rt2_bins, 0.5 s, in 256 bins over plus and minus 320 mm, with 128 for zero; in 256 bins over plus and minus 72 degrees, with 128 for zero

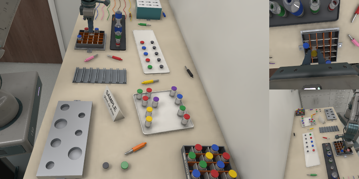R 421 452 64, -1 1 -100, -17 -99 -1, 20. Camera 404 -495 587, 20 66 -72, 97 -22 7

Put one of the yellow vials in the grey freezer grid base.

0 128 128 122 128 128 128 217
